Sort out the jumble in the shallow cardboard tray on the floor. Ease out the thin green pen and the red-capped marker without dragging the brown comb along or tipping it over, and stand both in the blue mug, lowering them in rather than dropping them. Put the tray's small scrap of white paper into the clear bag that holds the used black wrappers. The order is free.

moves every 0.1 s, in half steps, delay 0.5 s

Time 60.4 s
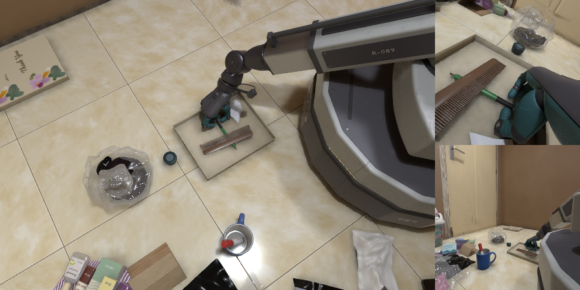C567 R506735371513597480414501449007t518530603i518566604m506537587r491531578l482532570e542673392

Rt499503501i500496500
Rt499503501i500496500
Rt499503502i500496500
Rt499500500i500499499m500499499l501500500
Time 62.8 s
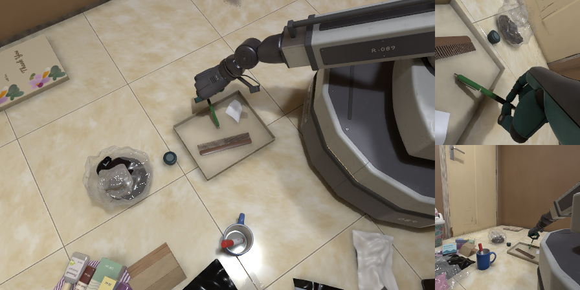C567 R497716387485595529414501450000t518538604i519555603m507532572r492529566l483531557e548655384

R498500499m500500501
R490490470504490501500
R481474433508480503500
R477466412509474505500
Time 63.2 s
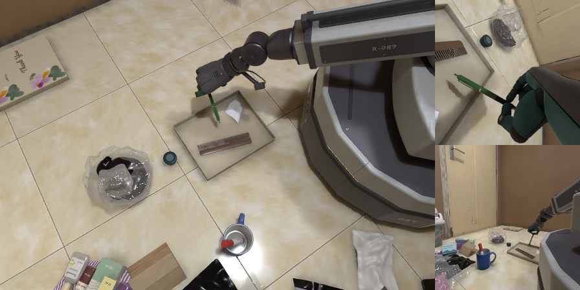C567 R498705386481591536413501450000t518538604i519555603m507533572r492529566l483531557e552646380

R478466407509472505500t501504496i501496497m500500499
R482468405509470505500t501505496i501495497l501500500
R486472403509470505500t500506495i501494496m500500498r499500498
R489472403509470505500t500507495i501493496
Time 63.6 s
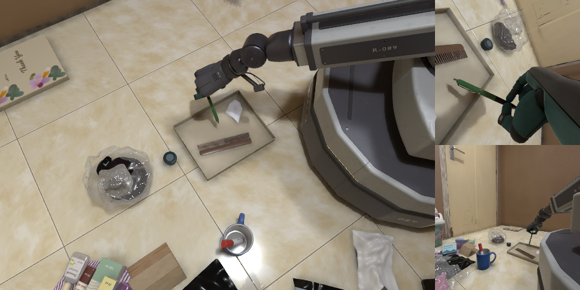C567 R496703382478590537416502446000t518538604i519556604m507532572r492529565l483531558e551646378

R492474403508472506500t501508494
R496476401508472506500r500500498
R499478400508472506500
R502480403506472505500
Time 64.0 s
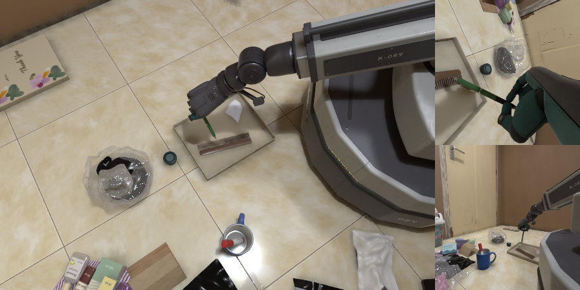C567 R492696364469587538427504432000t518538603i519556603m507532572r492529565l483531557e549641365

R506482401505472506500
R511482400507472508500
R515484403507472508500
R517486402507472508500
